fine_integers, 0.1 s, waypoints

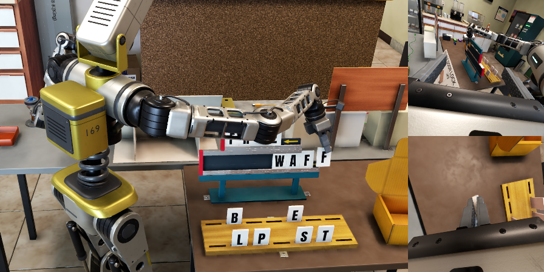R 608 -448 994, 17 -40 -90, -64 -74 21, 6. L 270 241 1222, 38 -92 -7, -92 -39 8, 110. Base. Camera -680 -1042 1804, 64 58 -50, 68 -73 4
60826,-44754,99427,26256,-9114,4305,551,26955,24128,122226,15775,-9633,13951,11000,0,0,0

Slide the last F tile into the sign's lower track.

61535,-44061,99008,26264,-9115,4310,0,26972,24120,122227,15797,-9607,13976,11000,0,0,4
